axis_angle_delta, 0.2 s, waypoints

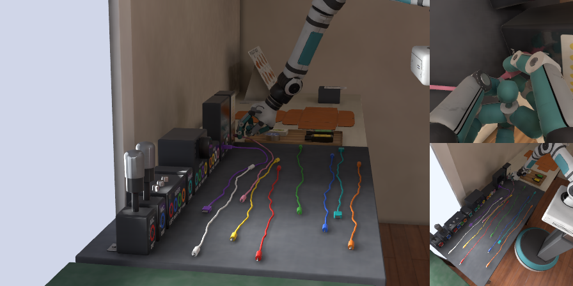R 694 -301 33, 61 -5 -79, 17 -97 19, 20, tips 0 16 122, 18 -7 146, 10 15 146, 16 -13 100, 23 8 78. Base. Camera 359 1984 519, 19 -96 -21, -98 -19 0

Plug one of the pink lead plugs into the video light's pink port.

position: 0.3 -0.2 0.2; rotation: -0.31 -0.95 0.00 1.5; gripper: 2.6; thumb: 0.0 1.2 -2.1; index: -0.2 0.3 -0.2; middle: -0.1 -0.5 -0.2; ring: -0.4 -0.5 -0.7; little: -0.3 -0.1 1.6
base: 0.0 0.0 0.0
